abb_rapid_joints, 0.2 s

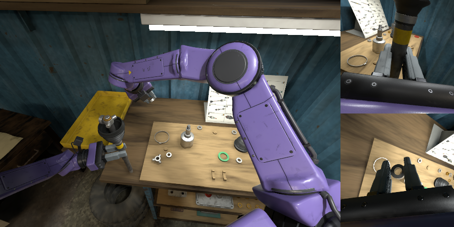R joints 126 5 40 72 82 88 21, 644 -158 286, 33 -45 -83, -1 -88 48, 27. L joints 92 33 48 83 55 -74 64, 492 11 191, -16 -99 1, -99 16 0, 25. Torso joints 834. Base. Head -23 45. Camera 124 -32 713, 65 -28 -71, -40 -92 0
T_ROB_R: MoveAbsJ [126.1,4.9,40.3,72.1,81.6,87.8,21.5], vmax, fine, tool0;
T_ROB_R: g_MoveTo 26.5;
T_ROB_L: MoveAbsJ [92.3,33.0,48.3,83.4,55.2,-73.6,64.1], vmax, fine, tool0;
T_ROB_L: g_MoveTo 24.6;
Set_torso [834.2];
Set_base [0.0,0.0,0.0];
Set_head [-23.4,45.0];

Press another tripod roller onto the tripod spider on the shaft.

T_ROB_R: MoveAbsJ [130.8,5.9,44.3,75.5,84.4,88.2,-0.1], vmax, fine, tool0;
T_ROB_R: g_MoveTo 16.8;
T_ROB_L: MoveAbsJ [92.3,32.9,48.3,83.3,55.1,-73.5,64.0], vmax, fine, tool0;
T_ROB_L: g_MoveTo 14.5;
Set_base [0.2,0.0,0.0];
Set_head [-23.3,45.0];
